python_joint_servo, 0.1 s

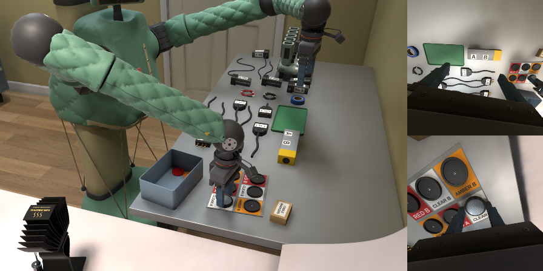R joints -40 134 22 106 118 -58 34, 739 -422 24, 0 0 -100, -2 -100 0, 47. L joints 111 21 -92 82 109 -98 61, 831 -14 268, 0 0 -100, 0 -100 0, 110. Torso joints 448. Camera 1072 -1183 744, -40 75 -52, 88 47 0
right.servo_j([-0.703, 2.341, 0.380, 1.856, 2.053, -1.008, 0.586])
right.gripper.move(0.047)
left.servo_j([1.941, 0.372, -1.614, 1.428, 1.894, -1.706, 1.070])
left.gripper.move(0.110)
torso.move(0.448)

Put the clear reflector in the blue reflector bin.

right.servo_j([-0.704, 2.342, 0.379, 1.856, 2.051, -1.005, 0.586])
right.gripper.move(0.032)
